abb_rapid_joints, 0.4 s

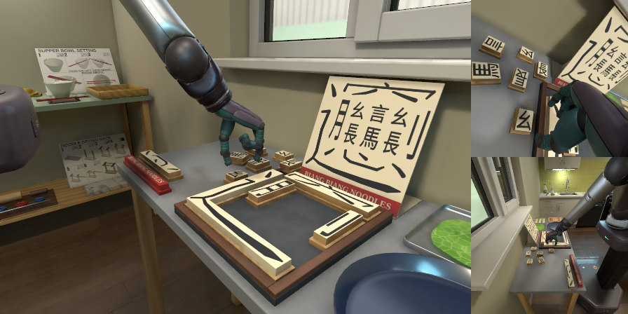R joints -39 55 -47 121 -40 -24 79, 511 -25 70, 0 0 -100, 95 -31 0, 34, tips 15 13 125, 15 81 126, 6 44 74, -10 40 66, -21 39 60. Torso joints 672. Base. Camera 146 -486 288, 56 75 -35, 80 -60 -1
MoveAbsJ [-39.4,54.7,-46.7,120.9,-39.9,-24.1,78.7], vmax, fine, tool0;
g_MoveTo 34.1;
Set_thumb [15.0,13.0,124.5];
Set_index [15.0,80.6,125.7];
Set_middle [6.4,43.6,74.5];
Set_ring [-9.9,40.4,66.2];
Set_little [-21.2,39.3,59.6];
Set_torso [672.3];
Set_base [0.0,0.0,0.0];

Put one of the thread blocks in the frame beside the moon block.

MoveAbsJ [-38.5,60.5,-47.6,120.5,-42.2,-40.2,68.0], vmax, fine, tool0;
g_MoveTo 34.6;
Set_thumb [15.0,12.6,124.9];
Set_index [15.0,80.8,125.7];
Set_middle [6.4,43.6,74.7];
Set_ring [-10.2,40.4,66.8];
Set_little [-20.6,38.8,59.7];
Set_torso [673.3];
